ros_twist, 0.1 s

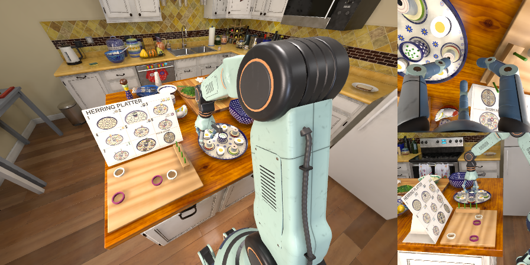R 455 -78 116, 0 -1 -100, 27 96 -1, 57, tips 0 -37 146, 31 18 146, -31 18 146. Base. Camera 45 172 616, 64 -33 -70, -47 -89 0

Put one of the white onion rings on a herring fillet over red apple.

twist: {linear: {x: -0.059, y: 0.199, z: 0.039}, angular: {x: 0.00, y: 0.00, z: 0.00}}
gripper: {position: 0.058}
thumb: {thumb_x: 0.000, thumb_y: 0.000, thumb_z: 0.000}
index: {index_x: 0.000, index_y: 0.000, index_z: 0.000}
middle: {middle_x: 0.000, middle_y: 0.000, middle_z: 0.000}
cmd_vel: {linear: {x: 0.000, y: 0.000}, angular: {z: 0.00}}
